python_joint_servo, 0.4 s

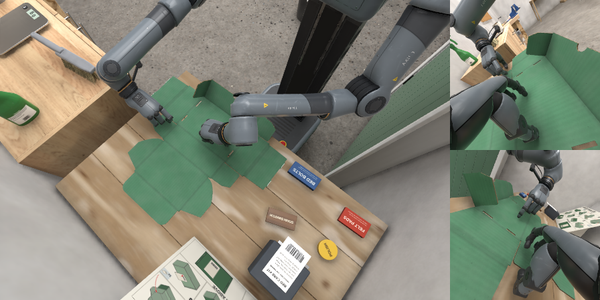R joints 42 26 -14 46 79 -87 -93, 608 -231 12, -1 15 -99, -3 99 15, 28, tips 18 16 108, 27 77 109, 6 44 75, -13 40 67. L joints 26 13 -36 87 48 -69 -38, 534 -28 18, 1 0 -100, -21 98 0, 45, tips 16 -5 124, 28 -91 125, 6 -44 69, -13 -41 62. Torso joints 709. Base. Camera 733 213 754, -24 -24 -94, -67 75 -2
right.servo_j([0.733, 0.459, -0.244, 0.800, 1.376, -1.517, -1.616])
right.gripper.move(0.028)
right.move_thumb(0.018, 0.016, 0.108)
right.move_index(0.027, 0.077, 0.109)
right.move_middle(0.006, 0.044, 0.075)
right.move_ring(-0.013, 0.040, 0.067)
left.servo_j([0.458, 0.220, -0.623, 1.512, 0.833, -1.209, -0.668])
left.gripper.move(0.045)
left.move_thumb(0.016, -0.005, 0.124)
left.move_index(0.028, -0.091, 0.125)
left.move_middle(0.006, -0.044, 0.069)
left.move_ring(-0.013, -0.041, 0.062)
torso.move(0.709)
base.move(0.000, 0.000, 0.000)

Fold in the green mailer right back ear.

right.servo_j([0.752, 0.449, -0.250, 0.757, 1.372, -1.502, -1.640])
right.move_thumb(0.017, 0.015, 0.108)
left.servo_j([0.452, 0.217, -0.631, 1.475, 0.832, -1.188, -0.688])
left.gripper.move(0.044)
left.move_thumb(0.017, -0.005, 0.124)
left.move_index(0.028, -0.088, 0.125)
left.move_middle(0.006, -0.044, 0.070)
torso.move(0.708)
